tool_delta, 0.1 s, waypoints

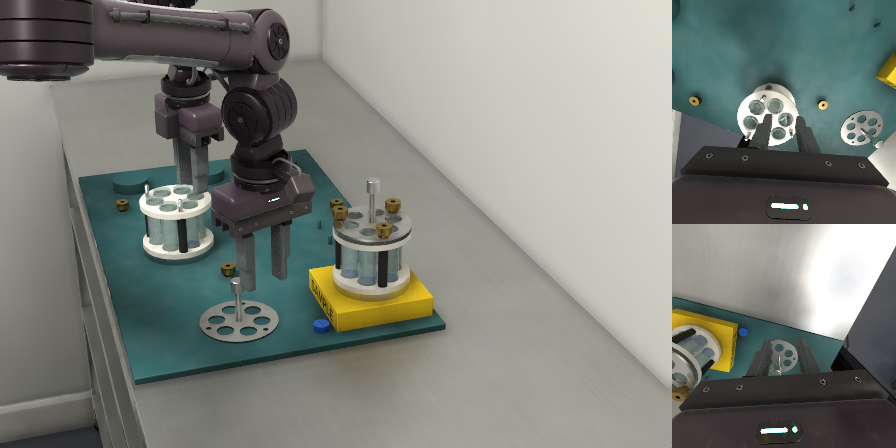R -86 617 1117, -1 100 0, -78 -1 -63, 35. L -206 621 1403, 0 100 0, 62 0 -79, 33. Base. Camera 748, 0 44 90, 100 0 0

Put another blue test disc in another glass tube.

R499499500500501501500 L523488497500500500500 B500500500
